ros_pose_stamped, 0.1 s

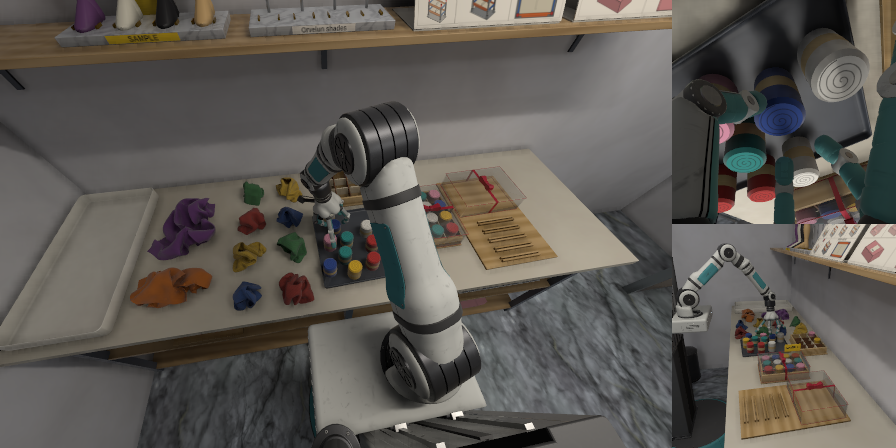R 582 92 93, 4 -23 -97, 17 -96 24, 58, tips 0 -36 146, 112 -36 130, 22 30 147, -21 30 147, -112 -36 130. Base. Camera 15 176 853, 58 -9 -81, -16 -99 0
pose: {position: {x: 0.5819, y: 0.0922, z: 0.0934}, orientation: {x: 0.989, y: 0.087, z: 0.011, w: 0.120}}
gripper: {position: 0.0576}
thumb: {thumb_x: 0.0000, thumb_y: -0.0365, thumb_z: 0.1464}
index: {index_x: 0.1120, index_y: -0.0364, index_z: 0.1300}
middle: {middle_x: 0.0215, middle_y: 0.0300, middle_z: 0.1469}
ring: {ring_x: -0.0214, ring_y: 0.0301, ring_z: 0.1470}
little: {little_x: -0.1116, little_y: -0.0361, little_z: 0.1304}
base: {forward: 0.0000, left: 0.0000, turn_left: 0.000}

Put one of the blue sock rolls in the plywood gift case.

pose: {position: {x: 0.5816, y: 0.0923, z: 0.0865}, orientation: {x: 0.989, y: 0.088, z: 0.011, w: 0.120}}
gripper: {position: 0.0574}
thumb: {thumb_x: 0.0000, thumb_y: -0.0363, thumb_z: 0.1463}
index: {index_x: 0.1133, index_y: -0.0370, index_z: 0.1284}
middle: {middle_x: 0.0215, middle_y: 0.0302, middle_z: 0.1468}
ring: {ring_x: -0.0214, ring_y: 0.0302, ring_z: 0.1470}
little: {little_x: -0.1130, little_y: -0.0366, little_z: 0.1289}
base: {forward: -0.0001, left: -0.0001, turn_left: 0.000}
